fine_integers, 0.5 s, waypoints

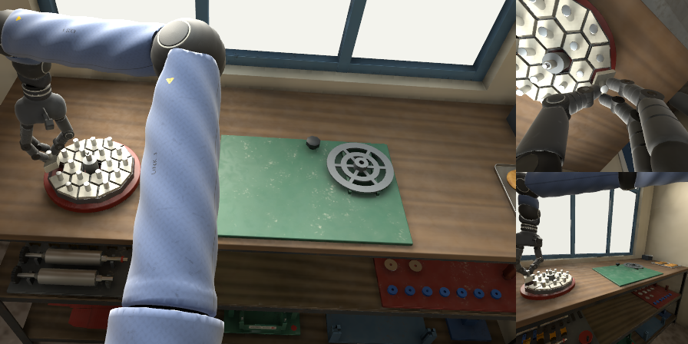R 779 233 107, -7 9 -99, -56 82 11, 0, tips 0 -12 176, 15 16 178, -15 5 176. Base. Camera -3 -320 986, 67 1 -74, 9 -99 7
77859,23254,10683,9048,-29611,-1634,3,0,-1193,17605,1517,1595,17815,-1517,525,17581,0,0,0

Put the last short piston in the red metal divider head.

77679,23036,9883,9051,-29640,-1750,0,0,-639,17380,1517,834,17526,-1517,564,17614,3,-3,-1
